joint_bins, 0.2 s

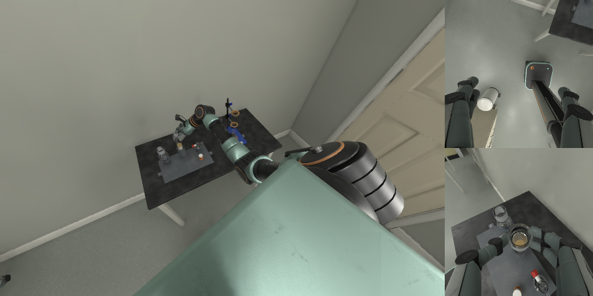R joints 29 10 72 45 -73 36, 676 -192 198, 47 53 -71, 75 -66 0, 30, tips 0 -23 144, 12 24 146, -12 24 146. L joints 14 125 138 -55 76 -51, 314 327 484, 0 0 -100, 0 -100 0, 126, tips 0 75 145, 12 -74 147, -12 -74 147. Torso joints 796. Base. Camera 111 -46 799, 47 -38 -80, -63 -78 0

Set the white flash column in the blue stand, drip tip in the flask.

129 129 134 127 122 133 31 128 126 129 128 130 129 128 130 129 128 128 128 128 128 128 255 128 128 128 128 128 128 128 128 128 128 128 128 128
